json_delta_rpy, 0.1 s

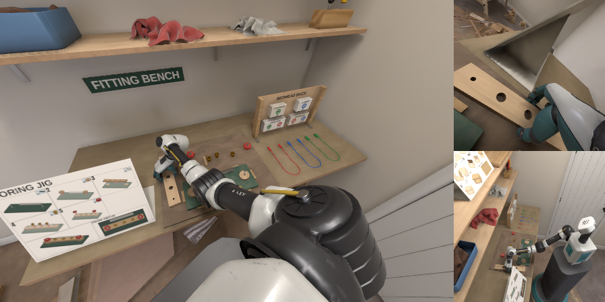R 591 -131 29, 0 1 -100, 30 95 1, 51, tips 15 11 125, 24 77 126, 6 77 125, -10 40 66, -21 39 59. Base. Head -42 46. Camera 52 -57 699, 51 -47 -72, -68 -74 0

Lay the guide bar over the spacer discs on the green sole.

{"arm": {"position": {"x": 0.0, "y": -0.1, "z": 3.9}, "grip": 0.35, "thumb": {"thumb_x": 0.9, "thumb_y": 10.6, "thumb_z": -5.0}, "index": {"index_x": -1.1, "index_y": -5.7, "index_z": -2.1}, "middle": {"middle_x": -1.0, "middle_y": -5.2, "middle_z": -2.3}, "little": {"little_x": 1.0, "little_y": 0.0, "little_z": -1.2}}}
